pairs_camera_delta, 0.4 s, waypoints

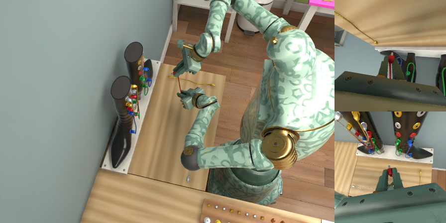R 40 -167 1392, -59 45 67, -11 -87 48, 14. L 67 -85 1588, -56 -27 79, -75 58 -33, 12. Base. Camera 1459, 2 -48 -88

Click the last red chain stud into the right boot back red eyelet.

R: position x=-3 y=-3 z=+3 rotation rx=+0.1 ry=+0.1 rz=-0.6 grip=-14 | L: position x=-4 y=-1 z=-6 rotation rx=+3.2 ry=+2.7 rz=-5.4 grip=-12 | base forward=+0 left=+0 turn_left=+0.0
